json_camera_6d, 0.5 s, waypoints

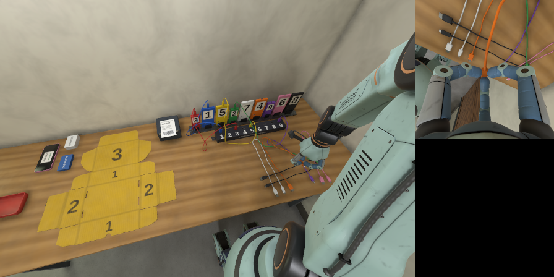R 390 102 658, 5 61 79, 97 -23 12, 10, tips 0 -14 132, 11 7 132, -10 6 130. Base. Camera 1509, 0 -58 -82
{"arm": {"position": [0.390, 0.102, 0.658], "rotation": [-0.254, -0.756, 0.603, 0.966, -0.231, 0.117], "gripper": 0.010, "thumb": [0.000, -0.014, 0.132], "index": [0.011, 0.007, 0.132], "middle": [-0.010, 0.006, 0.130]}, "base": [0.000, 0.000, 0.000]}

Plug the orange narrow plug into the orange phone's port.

{"arm": {"position": [0.347, 0.017, 0.671], "rotation": [-0.864, -0.453, 0.221, 0.504, -0.783, 0.364], "gripper": 0.000, "thumb": [0.000, -0.010, 0.130], "index": [0.008, 0.003, 0.130], "middle": [-0.010, 0.005, 0.129]}, "base": [0.000, 0.000, 0.000]}
